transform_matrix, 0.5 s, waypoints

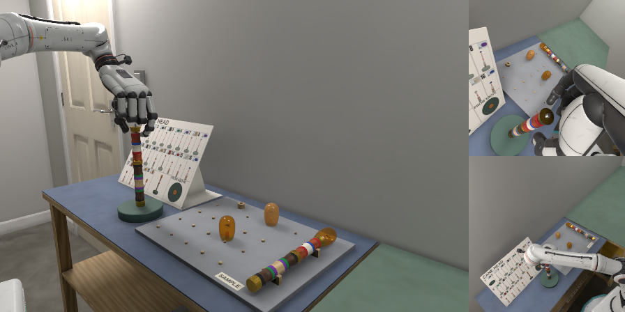R 518 280 269, 0 5 -100, 42 -90 -5, 41, tips 21 24 169, 22 109 171, 9 62 105, -14 58 93, -30 55 84. Base. Camera 220 -689 429, 54 80 -24, 83 -56 0
matrix: 0.906 0.424 -0.003 0.518 0.423 -0.905 0.051 0.280 0.019 -0.048 -0.999 0.269; gripper: 0.041; thumb: 0.021 0.024 0.169; index: 0.022 0.109 0.171; middle: 0.009 0.062 0.105; ring: -0.014 0.058 0.093; little: -0.030 0.055 0.084
base: 0.000 0.000 0.000

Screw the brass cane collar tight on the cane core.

matrix: 0.906 0.424 -0.003 0.484 0.423 -0.904 0.051 0.264 0.019 -0.048 -0.999 0.275; thumb: 0.021 0.023 0.170; ring: -0.014 0.057 0.093; little: -0.030 0.056 0.085
